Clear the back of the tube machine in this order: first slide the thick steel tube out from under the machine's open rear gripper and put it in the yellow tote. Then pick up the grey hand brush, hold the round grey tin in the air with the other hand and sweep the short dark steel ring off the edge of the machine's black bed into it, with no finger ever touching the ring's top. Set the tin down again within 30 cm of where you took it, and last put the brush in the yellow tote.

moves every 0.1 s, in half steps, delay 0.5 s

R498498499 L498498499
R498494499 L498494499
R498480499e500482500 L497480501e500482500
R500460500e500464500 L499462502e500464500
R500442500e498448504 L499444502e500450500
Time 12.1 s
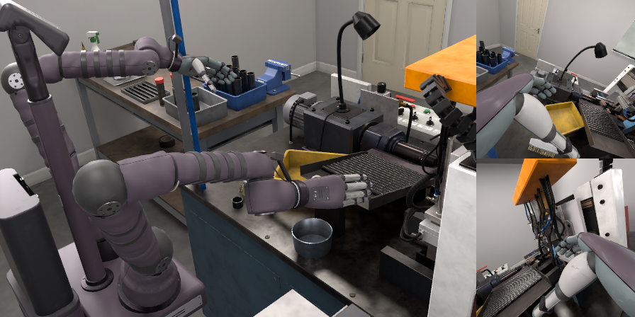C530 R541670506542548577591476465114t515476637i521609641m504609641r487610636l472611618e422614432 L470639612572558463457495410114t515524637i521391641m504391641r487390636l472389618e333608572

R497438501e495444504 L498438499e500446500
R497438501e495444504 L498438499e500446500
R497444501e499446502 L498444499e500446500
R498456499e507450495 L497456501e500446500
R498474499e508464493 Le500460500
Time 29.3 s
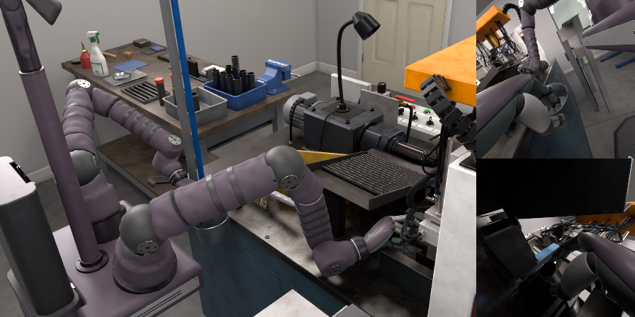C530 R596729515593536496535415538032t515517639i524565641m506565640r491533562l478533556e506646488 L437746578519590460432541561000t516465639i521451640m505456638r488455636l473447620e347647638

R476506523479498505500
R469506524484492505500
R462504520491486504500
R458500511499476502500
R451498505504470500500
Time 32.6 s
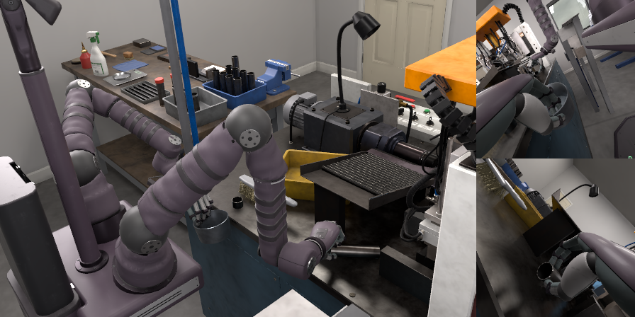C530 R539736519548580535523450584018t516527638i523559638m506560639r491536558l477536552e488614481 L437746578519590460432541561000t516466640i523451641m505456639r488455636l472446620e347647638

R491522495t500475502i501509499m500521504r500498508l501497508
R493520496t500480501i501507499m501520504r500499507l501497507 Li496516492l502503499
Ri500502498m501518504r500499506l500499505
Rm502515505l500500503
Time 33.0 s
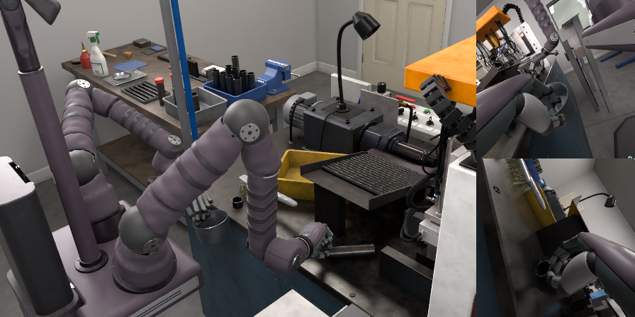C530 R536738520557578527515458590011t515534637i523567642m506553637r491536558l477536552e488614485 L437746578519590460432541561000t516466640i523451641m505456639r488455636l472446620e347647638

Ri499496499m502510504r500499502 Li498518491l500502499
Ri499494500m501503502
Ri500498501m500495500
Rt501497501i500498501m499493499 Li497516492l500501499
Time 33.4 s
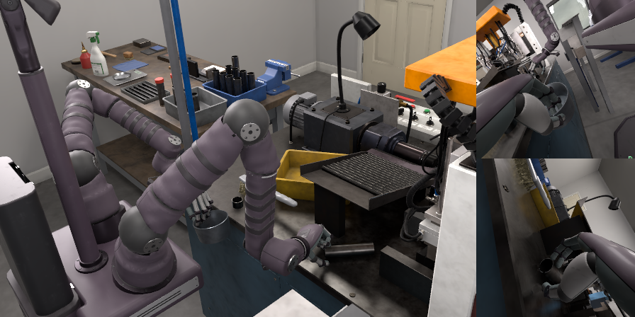C530 R534739520559577524513461591050t515510639i524580641m505570637r491534566l478532560e488614486 L437746578519590460432541561000t516466639i522451641m505456639r488455636l472446620e347647638

hold
Ri500498500
Rt501496500m500499499
hold
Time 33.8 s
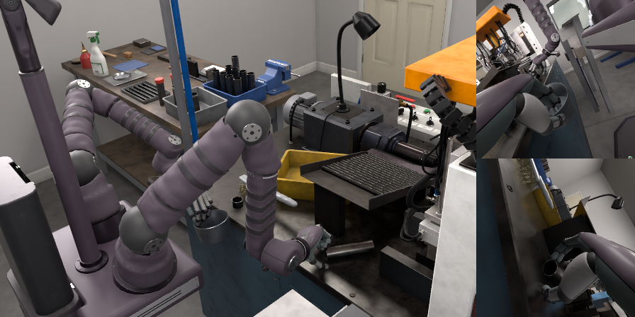C530 R534741520557578523513463592058t514508639i523578640m507585642r491532570l478532563e488615487 L437746578519590460432541561000t516466639i523451641m505456639r488455636l473447620e347647638

Rt502496500i500501500
Rt502495500i500501500
hold
hold
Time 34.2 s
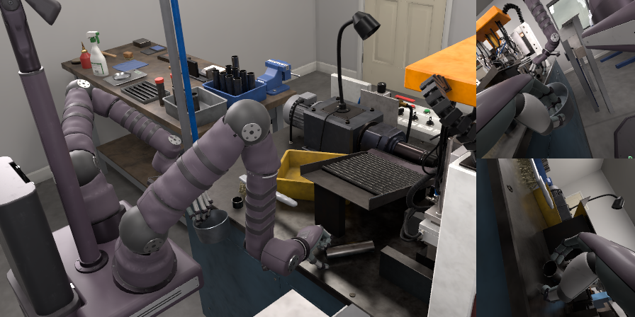C530 R534741520557579523513463592054t514508640i524577641m506578641r491532570l478532563e488615487 L437746578519590460432541561000t516465639i523451641m505456639r488455636l473446620e347647638

Rt502495500
Rt502494500
R501500498i500501500m500501500
R502500501497496501500t502494500
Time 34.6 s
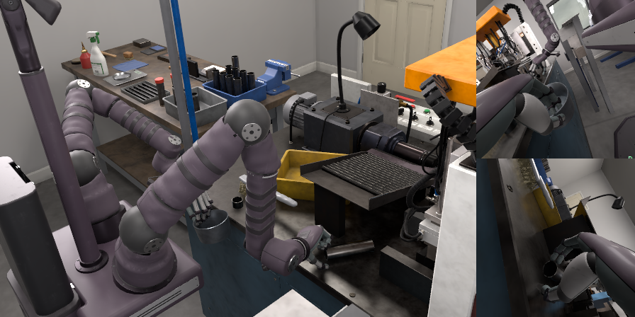C530 R534741520557579523513463592054t514508640i524577641m506578640r491532570l478532563e488615487 L437746578519590460432541561000t516465639i523451641m505456639r488455636l473446620e347647638

R506498506494490503500t501495501i500499500m500499500
R519498511488484505500t501503500i500496499m500496499r500500499l500500499
R531498515485480507500t501513500i499492499m500492499r500500496l500500497
R543500517483476507500t500501500i500501500m500501501r500500499l500500499
R549498515480474507500m500504501r500500501l500500501
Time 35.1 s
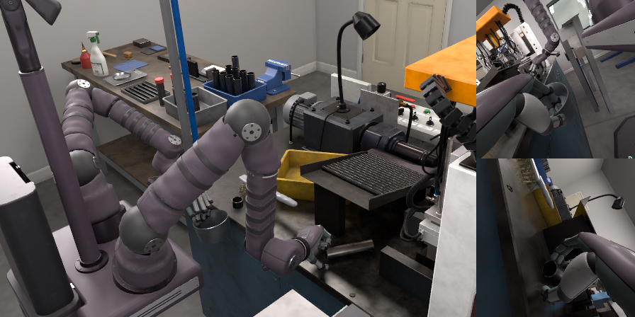C530 R534741520557578523513463592056t515506639i524578641m506578640r491532570l478532563e488615487 L437746578519590460432541561000t516465639i523451641m505456639r488455636l473446620e347647638

R552500513480474507500
R552502513479476505500
R550502514481478506500r500500501
R545504513482480504500
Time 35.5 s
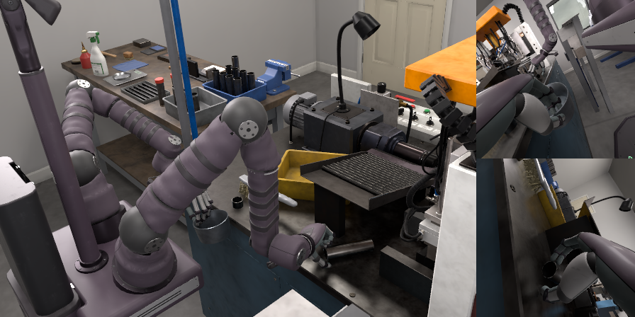C530 R536741522554581522507469595050t516509640i523574640m506574639r491532569l478532562e486613487 L437746578519590460432541561000t516465639i523451641m505456639r488455636l473446620e347647638

R533504507486484504500 Lt495469486l499501500
R517506502
hold
Lr501505497l500503499
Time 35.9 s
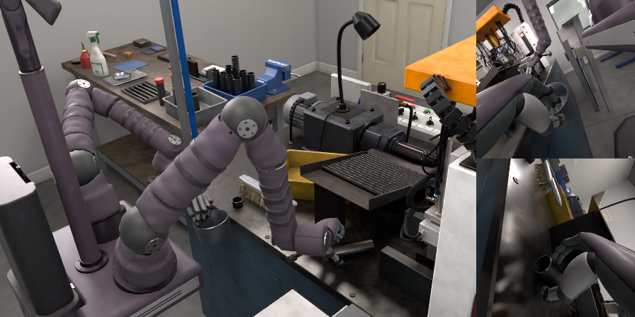C530 R545741524547586520493481598056t515506640i524577640m506578641r491532570l478532563e486613487 L437746578519590460432541561000t516465639i523451641m505456639r488455636l473446620e347647638

R500500500
Rt500506500i500495500m500495500
hold
Ri500495500m500495500
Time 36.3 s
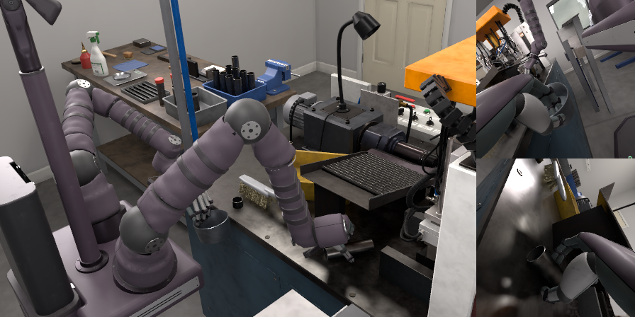C530 R551743526543589517484489598057t515506640i524577640m506578641r491532570l478532563e488615488 L437746578519590460432541561000t516465639i523451641m505456639r488455636l472446620e347647638

Rt501502500i500495500m500495500
Ri500495500m500495500
Rt501501500i500495500m500495500
Rt501502500i500495500m500495500
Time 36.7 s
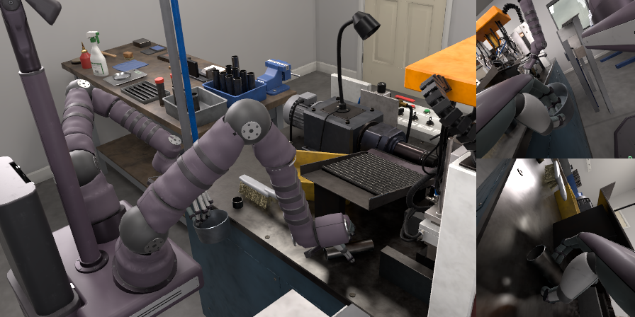C530 R551743526543589517484489598052t514508640i524575640m506576641r491532570l478532563e488615488 L437746578519590460432541561000t516466639i523451641m505456639r488456636l472446620e347647638

Rt501503500i500495500m500495500 Li496517491m500505497r501504498l501502499
Rt500505500i500495500m501500500
Rt500505500i500495500m500501500
Rt500505500i500495500m500502500 Lt496471487i500519491
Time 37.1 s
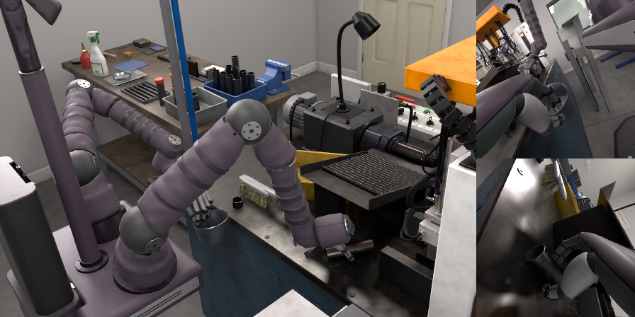C530 R551743526543589517484489598043t514512640i524569640m506570641r491532570l478532563e488615488 L437746578519590460432541561000t516466639i523451641m505456639r488456636l472446620e347647638

Rt501508499i499497499m500495499r500500499l500500499
Rt502519496i498492496m500489496r500500496l500500497
Rt503528492i498487494m499485494
Rt502526493m499488495r500500496l500500497
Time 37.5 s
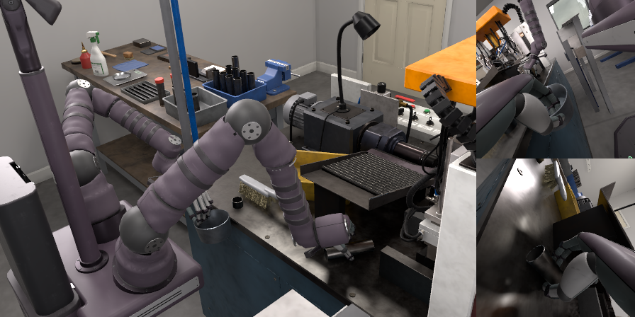C530 R551743526543589517484489598034t515515640i524563641m507566641r491532570l478532563e488615488 L437746578519590460432541561000t515464639i518450641m505456639r488456636l473448619e347647638

Rt501521495i499488496m499489496r500501496l500501497
Rl500501497
Rr500501497l500501497
Rr500501497l500501497
